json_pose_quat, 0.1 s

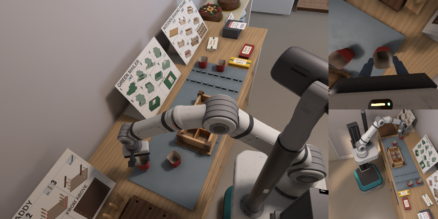R 23 638 101, -1 1 -100, -32 95 1, 55. Base. Camera -346 292 1033, 56 26 -79, 23 -96 -15
{"arm": {"position": [0.023, 0.638, 0.101], "rotation": [0.003, 0.163, -0.987, -0.003], "gripper": 0.055}, "base": [0.000, 0.000, 0.000]}

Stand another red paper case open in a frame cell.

{"arm": {"position": [0.043, 0.619, 0.130], "rotation": [0.001, 0.138, -0.990, -0.001], "gripper": 0.052}}
